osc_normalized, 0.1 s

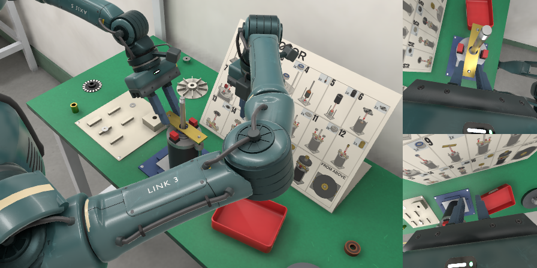R 556 -171 981, -1 0 -100, 2 -100 0, 26. L 443 -31 962, 2 -52 -86, -100 -4 0, 27. Base. Camera 39 -546 1587, 48 49 -73, 72 -70 0

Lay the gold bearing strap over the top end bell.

[0.000, 0.000, 0.000, 0.000, 0.000, 0.000, 0.53, 0.001, 0.000, -0.010, 0.000, 0.000, 0.000, 0.98, 0.000, 0.000, 0.000]
